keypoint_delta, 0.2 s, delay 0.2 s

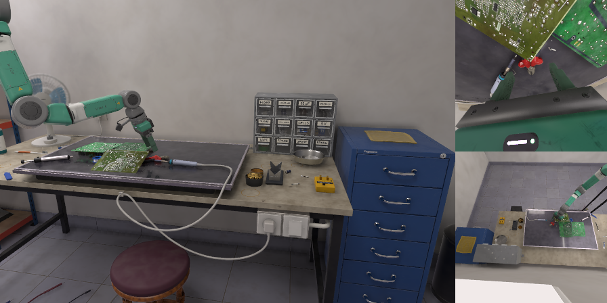R -332 393 1295, 28 94 19, -56 0 83, 72. Base. Camera 1236, 0 31 95, 100 0 0

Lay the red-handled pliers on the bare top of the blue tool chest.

R515536512497500495504500500
